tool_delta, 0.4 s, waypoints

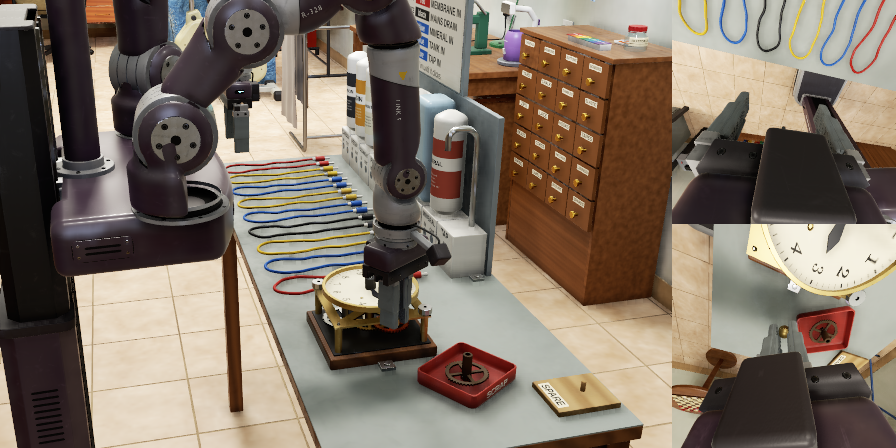R 91 595 1092, 0 100 -1, 68 0 74, 14. L -196 476 1610, 0 100 -1, 29 0 -96, 94. Base. Camera 711, 0 38 93, 100 -1 0

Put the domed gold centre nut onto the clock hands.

R577554468500501439486 L500500500500500500500 B500500500
